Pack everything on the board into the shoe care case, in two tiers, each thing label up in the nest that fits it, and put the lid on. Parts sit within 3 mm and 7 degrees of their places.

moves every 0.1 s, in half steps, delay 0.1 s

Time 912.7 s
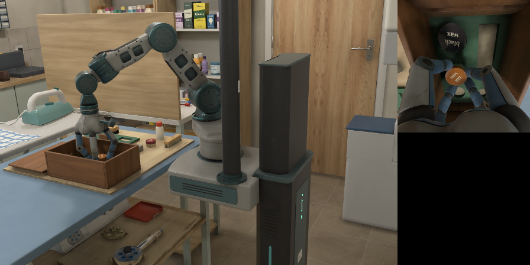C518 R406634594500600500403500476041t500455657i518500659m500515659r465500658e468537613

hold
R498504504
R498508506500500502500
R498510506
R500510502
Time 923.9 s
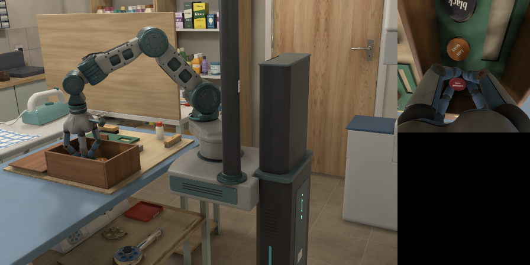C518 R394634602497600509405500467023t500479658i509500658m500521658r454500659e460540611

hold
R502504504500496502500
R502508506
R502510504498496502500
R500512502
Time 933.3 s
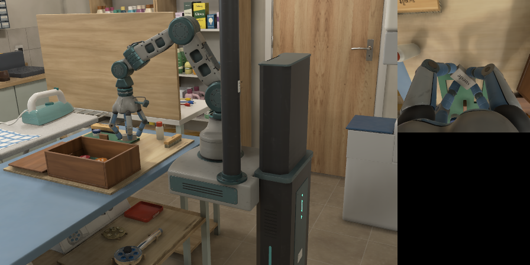C518 R426633654500600501402500479052t500465657i521500658m500536658r476500659e487533635

R487498525500536500500
R487498525500536500500
R487500525502536500500
R487498525502536500500
R485498525500536500500
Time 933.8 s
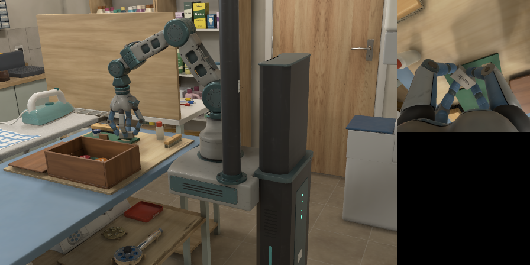C518 R423633661500600501401500512052t500465657i521500658m500536658r476500659e483535638

R485500525500536502500
R487502525502534502500
R489504522502530500500
R491508520500526500500
R493514514500520500500
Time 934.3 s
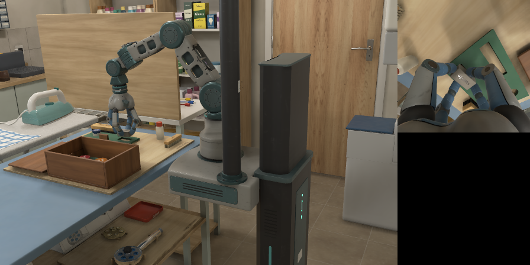C518 R419634668500600501409500541052t500465657i521500658m500536658r476500659e479537641

R496516508500512500500
R498512504
hold
hold
hold
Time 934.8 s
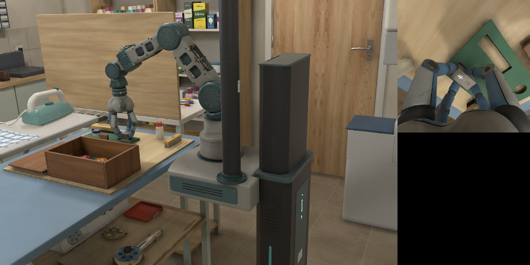C518 R418636669501600501412500548052t500465657i521500658m500536658r476500659e477539642

R500504500500502502500
R500510500
R500514500
R500514498
hold
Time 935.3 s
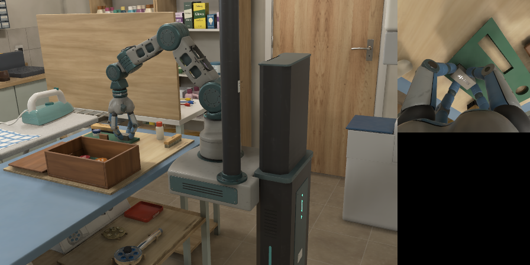C518 R418638669500600501413499549052t500465657i521500658m500536658r476500659e476539643

hold
hold
Rt500493500i503500500m500504500r497500500
hold
Rt500494499m500503499
Rt500496500i503500500m500504500r497500500
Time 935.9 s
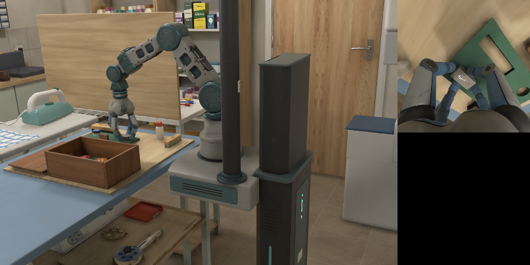C518 R418639669500600501413499549058t500461657i523500658m500538658r474500659e476539643

Ri503500499m500504499r497500499
Ri503500500m500503500
Ri503500500
Rr499500500
Ri502500500r499500500
hold
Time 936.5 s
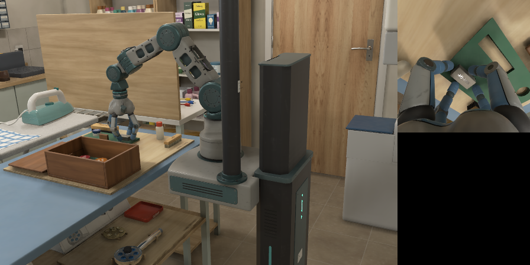C518 R418639669500600501413499549067t500457657i528500658m500543658r470500658e476539643

hold
R502480500t500498500i517500500m500503500r485500500
R504456500r485500500
R516438497e536482490
R534432491
R559434486502500502500
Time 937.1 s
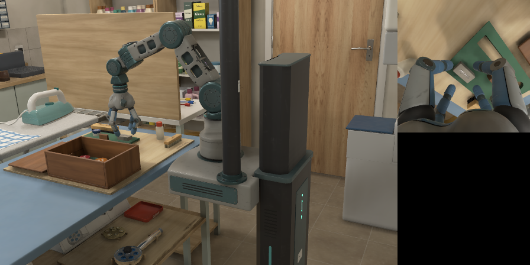C518 R420631669500600501413499549071t500455657i543500658m500545658r457500658e480537641

R577446481
R593464476502500502500
R601480474502500502500
R603494474502498502500
R603504474502498500500
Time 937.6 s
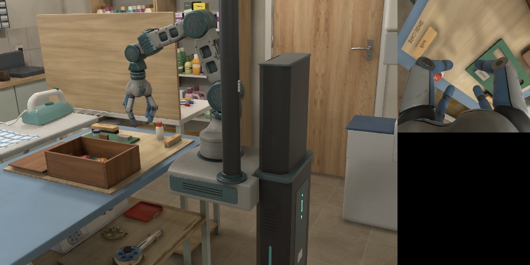C518 R440619664497600504413495549071t500455657i545500658m500545658r455500658e503528634

R601514474502500500500
R597524476502500502500
R579536481
R555544486
R528544493500500500500
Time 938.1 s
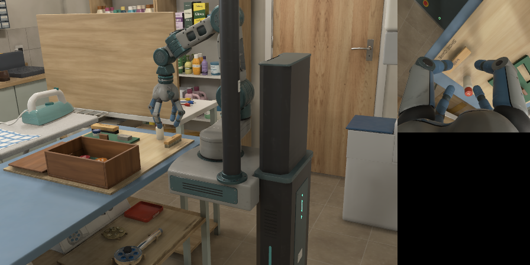C518 R466624658494600506413492548071t500455657i545500658m500545658r455500658e525524625

R512536497
R504520498
hold
hold
hold
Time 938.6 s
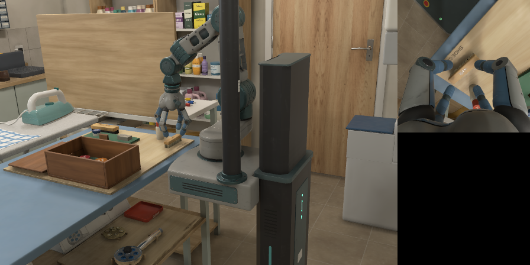C518 R469631657494600506413492548071t500455657i545500658m500546658r455500658e525525625

Rt500515501i516500501m500492502r484500501
hold
Rt500516500i515500500m500491501r485500500
Ri511500499m500489499r489500499
Rm500488499
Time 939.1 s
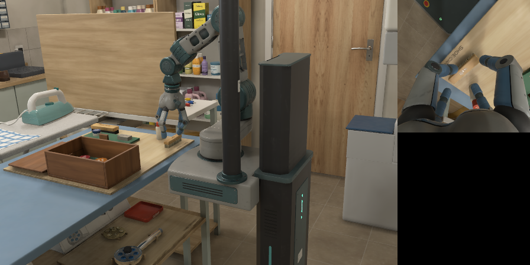C518 R469631657494600506413492548047t500471658i560500659m500537659r440500659e525525625

Rm500490499r495500499
Rm500494499
hold
hold
R500514500500498500500
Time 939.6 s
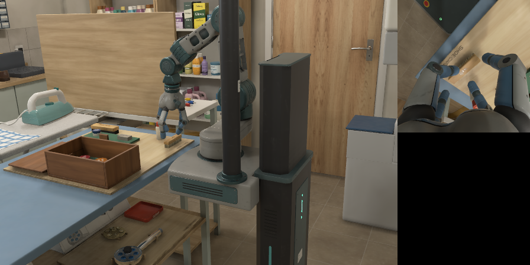C518 R469631657494600506413492548034t500473658i565500658m500527658r434500657e525525625

R500528500
R500534500
R500530498
R500524498
R500518500
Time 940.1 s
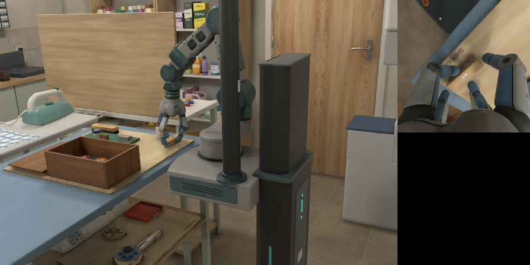C518 R469638656494600506412492547034t500473658i566500658m500526658r434500657e521525627

hold
hold
R500500500
hold
Rt500506500i493500500m500497500r508500500
hold
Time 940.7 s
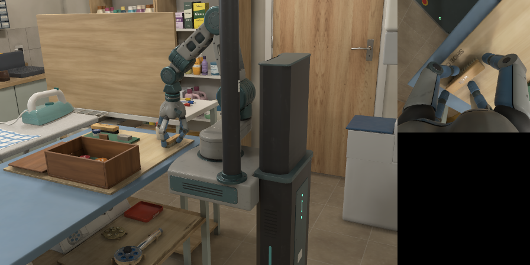C518 R469640656494600506412492547034t500474658i565500658m500526658r434500657e519525628

hold
Ri496500500m500497501
Rt500501500i496500499m500497500r505500500
Ri495500500r507500500
Rt500501500i494500500m500496500r508500500
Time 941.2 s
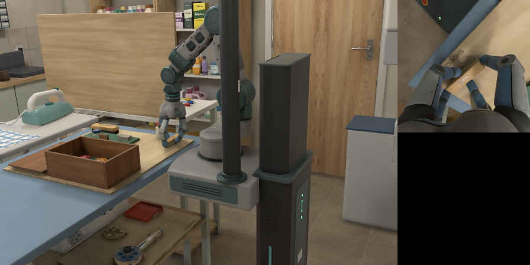C518 R469640656494600506412492547024t500479658i560500658m500522658r440500658e519525628

Rt500502500i493500500m500496500
Ri492500500r508500500
Rt500503499m500495499
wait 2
R498480500
R496458500500498500500t500500499i497500499m500498498r502500499
R490436500500492500500r503500499
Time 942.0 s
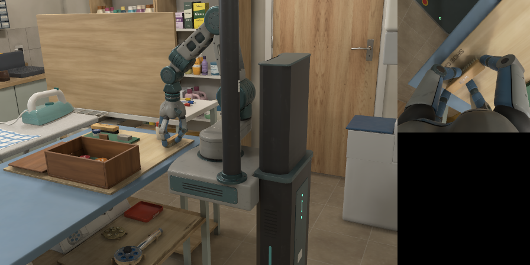C518 R469639656494600506412492547021t500480658i560500658m500520659r441500658e520525628

R482426499500486500500i496500499
R474430499500482498500i494500500m500496498r505500500
R470442499500480498500t500501499i492500500m500494497r507500500
R472460499500484498500t500502500
R480476499500488500500
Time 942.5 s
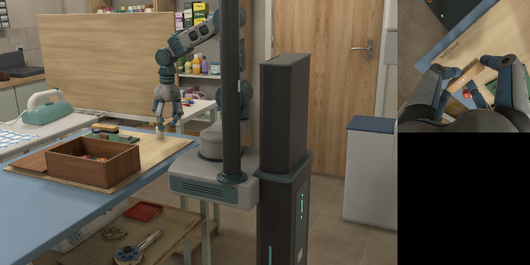C518 R464622656494600506407492536021t500479657i560500657m500520658r440500657e526524624

R490488500
R496496500
hold
hold
R490494500500492500500
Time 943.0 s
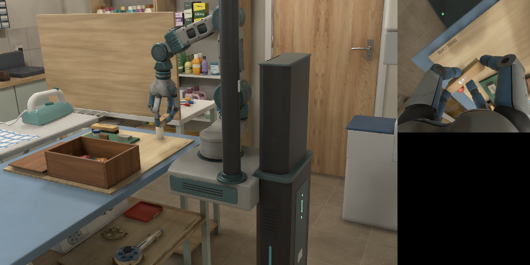C518 R462618656493600506405492531021t500480658i560500657m500519657r441500657e525524625

R480488499498484500500
R464492498498476500500
R454500498500470500500
R448508498500466500500
R446510498500464500500
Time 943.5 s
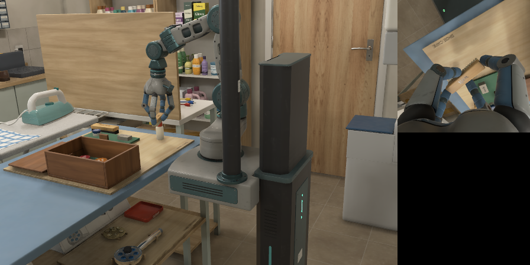C518 R455617656493600504401492515021t500480658i560500657m500519657r441500657e520524626

R446512498500464500500
R446512498500464500500
R446512498500464500500e453514516
R446512498500464500500e453518516
R446512498500464500500
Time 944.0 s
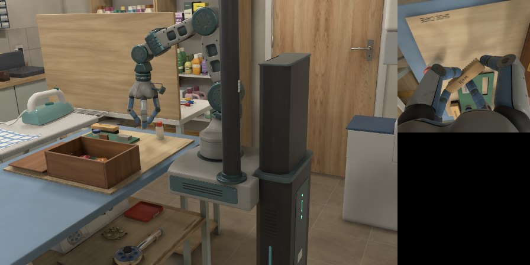C518 R440620655493600501402493482021t500480658i560500657m500519657r441500657e507527631

R444510498500462502500
R444512498500462502500
R446512498500464500500
R446512498500464500500
R446512498500464500500
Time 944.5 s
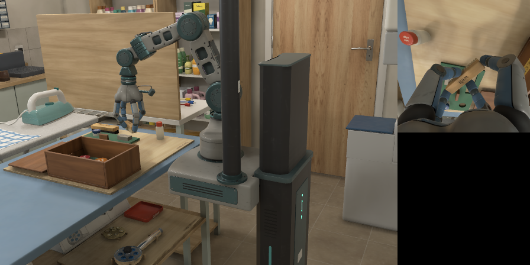C518 R426623655493600498414493450021t500480658i560500657m500519657r441500657e493531635

R446512498500464500500
R446512498500464502500
R446516498500464502500
R448520498500466500500
R452528498500470500500
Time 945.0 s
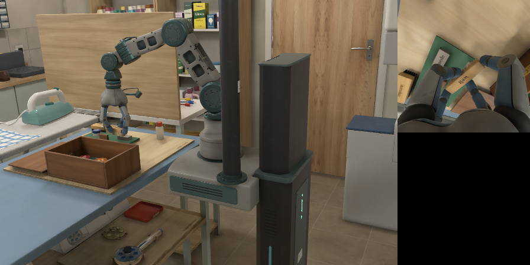C518 R412627654495600495435493424021t500480658i560500657m500519657r441500657e479536638

R460534498500474500500
R476534499500484502500
R488530499500492502500
R498520498
hold
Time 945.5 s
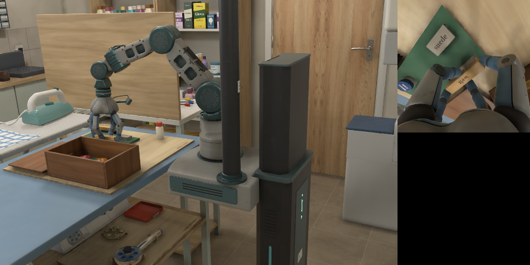C518 R403635654496600494451493413021t500480658i560500657m500519657r441500657e469541639

R500500500
hold
hold
R502506500502500500500
R502510500
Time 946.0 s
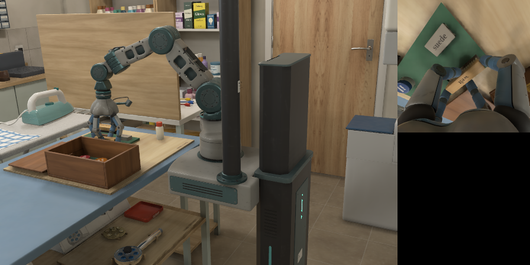C518 R403636654496600494451493413021t500480658i560500657m500519657r441500657e469542639

R500514500
R500512502
R500508500
hold
hold
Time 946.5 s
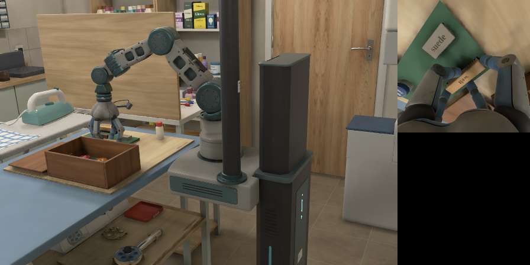C518 R403639654496600495452493413021t500480658i560500657m500519657r441500657e468542639

hold
Rt500496499i508500500m500503500r492500500
hold
Rt500496499i508500500m500503500r492500500
Rt500494500m500503500
Ri501500500m500503500r499500500
Ri499500500m500504500r501500500
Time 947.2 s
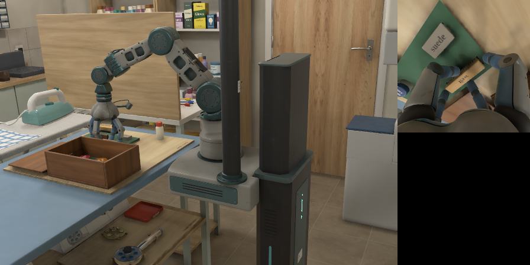C518 R403639653496600495452493413029t500475657i567500658m500523657r433500657e468542639

hold
hold
hold
R500486500
R500474500
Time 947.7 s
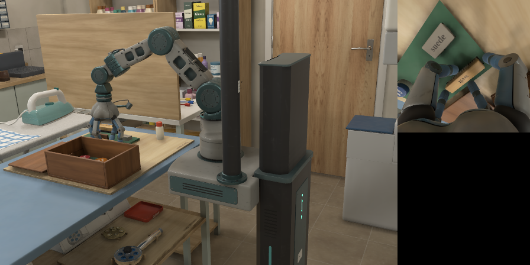C518 R403638653496600495452493413036t500471657i567500658m500526657r433500657e468542639

R500470500
R500474500
R500484500500500498500
hold
hold
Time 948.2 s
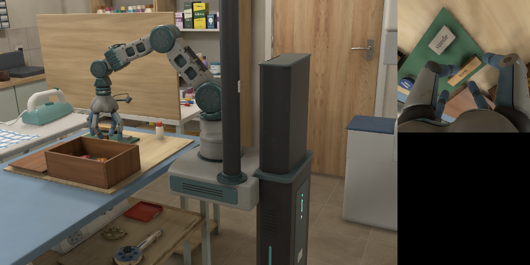C518 R403632654496600495452494413036t500471657i567500658m500526657r433500657e470540639

hold
Rt500507500i489500500m500508499r492500500
Ri485500501m500512502
Ri490500502m500517504
Ri491500502m500517503
Ri491500502m500517502
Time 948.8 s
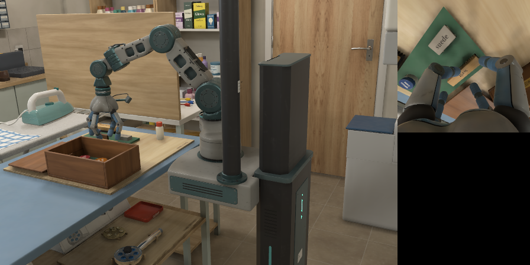C518 R403632654496600495451494413040t500477657i555500658m500537659r427500658e470540639

Ri490500501m500515501
Ri489500500m500515500
Ri488500500m500513499
Ri488500499m500512498
Ri488500499m500512498
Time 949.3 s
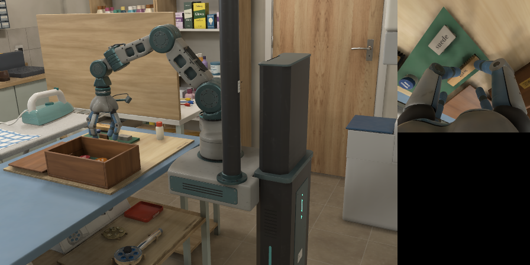C518 R403632654496600495451494413062t500478657i542500660m500559661r426500658e470540639

Ri488500498m500512497
Ri488500498
R500498500i490500498
R498490504500506500500i494500499
R498484510502516500500
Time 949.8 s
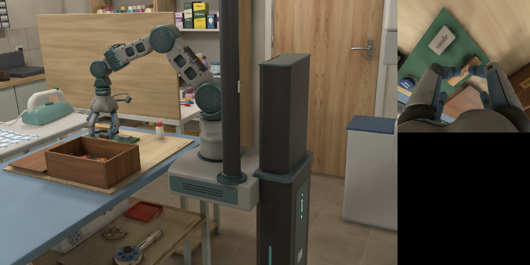C518 R403632654496600495451494413077t500478657i525500658m500574658r426500658e470540639

R495486518502526500500
R493490522502534502500e502506506
R493494526502536502500
R495496526502538500500
R493498526502538500500
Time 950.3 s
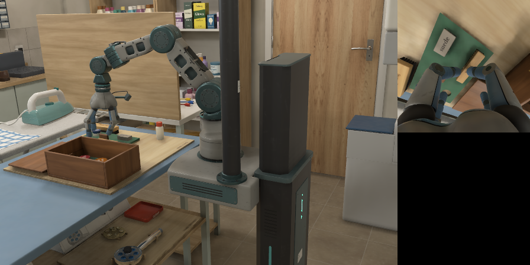C518 R402629658495600497432494427077t500478657i522500657m500574657r426500658e470541640

R491500524502538500500
R493500526502540500500
R493498526502540500500
R491498526502538500500
R493498526502538502500
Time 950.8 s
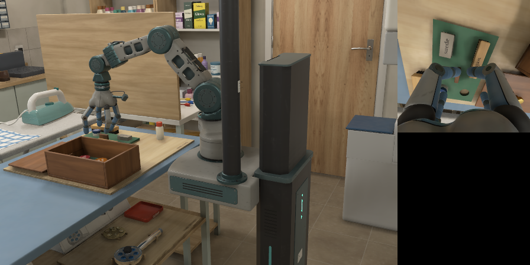C518 R400629665495600501410495456077t500478657i522500657m500574657r426500658e468541641

R493500526502538502500
R493500526502538500500
R491500524502538500500
R491498526504538500500
R493498526504538500500
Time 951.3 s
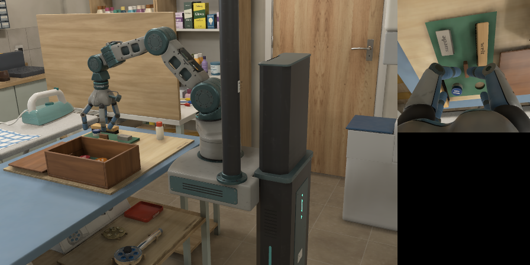C518 R398629672495600504401495489077t500478657i522500657m500574657r426500658e465543642

R493500524502538500500
R493500526502538500500
R493498526502538500500
R493498526502538502500e488514509
R493500526502540500500e486516507
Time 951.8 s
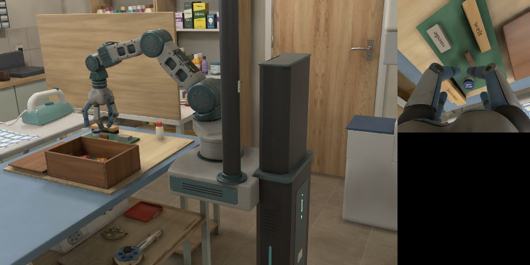C518 R396628679497600507403495525077t500478657i522500657m500574657r426500658e460545644

R493500526504540500500e480516505
R491500524504538500500
R491498526502538500500
R493498528502538500500
R491500526502538500500
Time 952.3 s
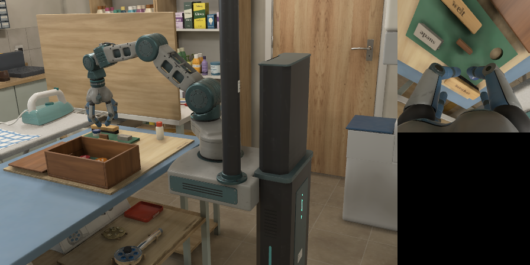C518 R394628686500600510418494557077t500478657i522500657m500574657r426500658e456549646

R491500524504538502500
R493498526504538502500
R493500526502538500500
R491500526502538500500
R493504524502538500500
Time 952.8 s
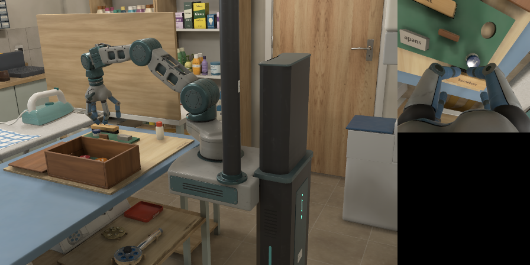C518 R392628693503599511443492582077t500478657i522500657m500574657r426500658e449553647

R495506522502534500500
R495510520502528500500
R495514514502520500500
R498516508502514500500
R498512504
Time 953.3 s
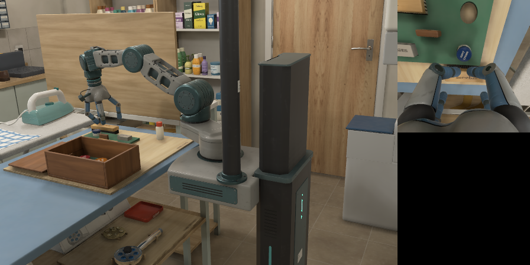C518 R390630698506599511469492595077t500478657i522500657m500574657r426500658e443559649

hold
hold
R502500500
hold
R500502500
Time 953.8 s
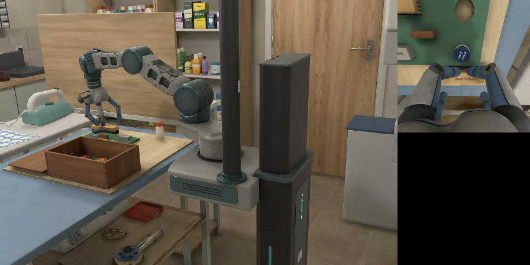C518 R390632699506599511472491595077t500478657i522500657m500574657r426500658e442560649

R500518500502500498500
R502534500
R500538500
R500528502e506518508
R500514500
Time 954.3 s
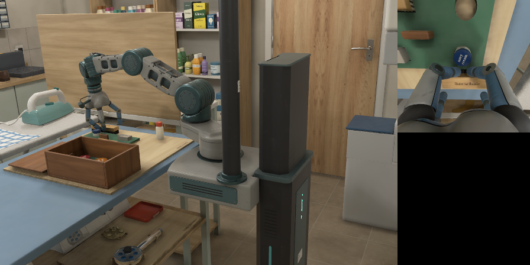C518 R391637699507599512472490595077t500478657i522500657m500574657r426500658e442562650

hold
hold
hold
Rt500504501m500493501r507500501
Ri497500500
Rt500504501m500493501
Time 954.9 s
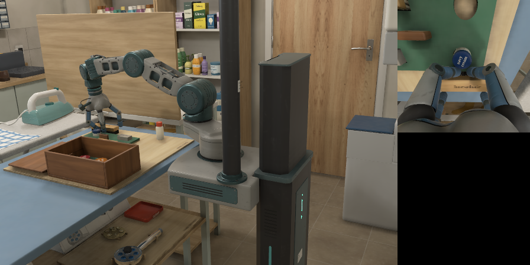C518 R391639699507599512472490595076t500479657i522500657m500574657r427500658e443563650

Rt500504501m500496500r504500500
Rt500504500m500497499
Rt500504500r502500499
Rt500504500m500497499r502500499
Rt500504500m500496499r503500499
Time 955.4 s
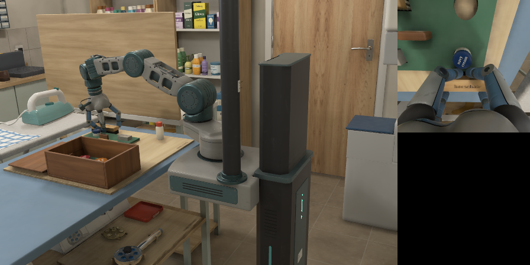C518 R391639699507599512471490595063t500485658i519500657m500566658r433500658e443563650

Rt500506499m500494500r504500500
Rt500508497m500493500r505500500
Rt500509495m500494501r506500500
Rm500495501r507500500
R500498500t500506496m500496501r508500500
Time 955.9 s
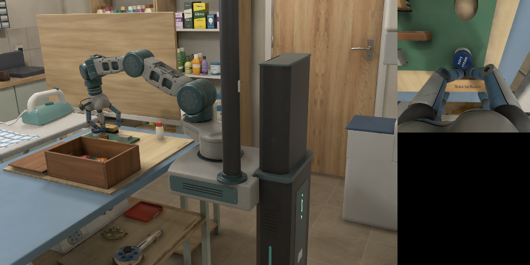C518 R391639699507599512471491595058t500487659i519500657m500565657r435500657e443563650

R500480496500496500500
R502458492500492500500
R503436478500482500500
R506426464500474500500
R508436454500468500500
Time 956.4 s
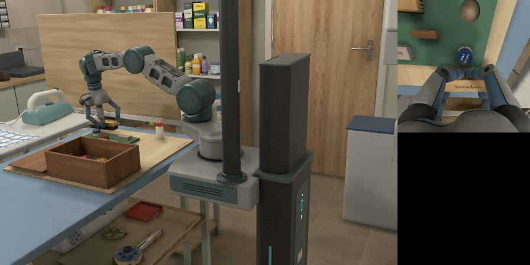C518 R391631697506599512465490593059t500487658i519500657m500566658r435500657e444558648

R510454454500466500500
R510472458500468498500
R507480466500472498500
R503486474500480500500
R503490482500486500500
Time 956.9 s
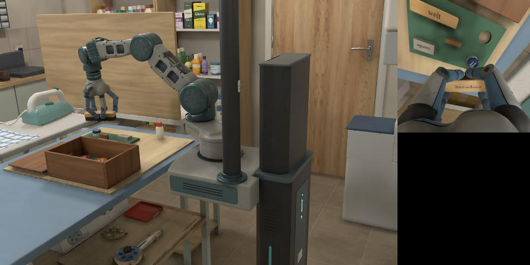C518 R393620686502599514440490579059t500487658i519500657m500566658r435500657e452547642

hold
hold
R500500500
hold
R500498498498498500500
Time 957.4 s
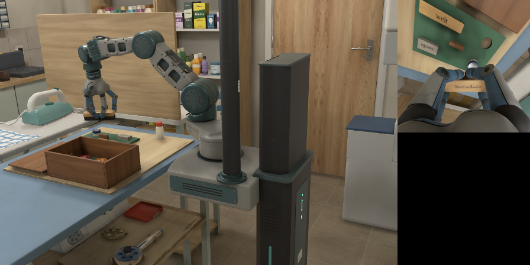C518 R393619683501599515435490575059t500487658i519500657m500566658r435500657e454545641

R502486492498494500500
R505476482500486500500
R505474466500476500500
R508480456500466500500
R508486452500462500500
